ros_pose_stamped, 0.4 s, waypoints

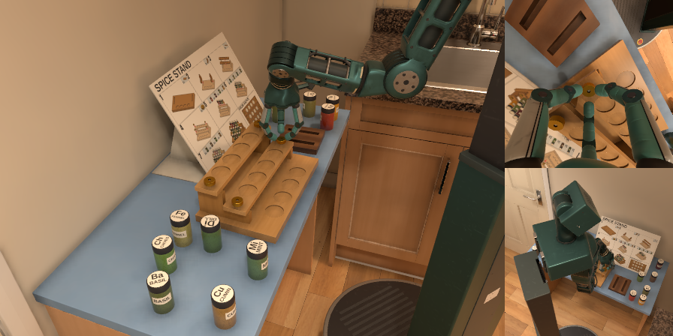R 348 267 95, 0 0 -100, -87 49 0, 25, tips 0 -21 151, 17 10 152, -19 11 152. Base. Camera -497 797 680, 73 -38 -57, -48 -88 -3
pose: {position: {x: 0.3485, y: 0.2665, z: 0.0955}, orientation: {x: -0.503, y: 0.865, z: -0.001, w: 0.001}}
gripper: {position: 0.0251}
thumb: {thumb_x: 0.0000, thumb_y: -0.0205, thumb_z: 0.1511}
index: {index_x: 0.0171, index_y: 0.0099, index_z: 0.1515}
middle: {middle_x: -0.0194, middle_y: 0.0112, middle_z: 0.1520}
base: {forward: 0.0000, left: 0.0000, turn_left: 0.000}

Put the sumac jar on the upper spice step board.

pose: {position: {x: 0.3484, y: 0.2662, z: 0.1095}, orientation: {x: -0.503, y: 0.864, z: -0.001, w: 0.000}}
gripper: {position: 0.0292}
thumb: {thumb_x: 0.0000, thumb_y: -0.0229, thumb_z: 0.1520}
index: {index_x: 0.0195, index_y: 0.0111, index_z: 0.1525}
middle: {middle_x: -0.0199, middle_y: 0.0113, middle_z: 0.1519}
base: {forward: 0.0002, left: 0.0000, turn_left: 0.000}
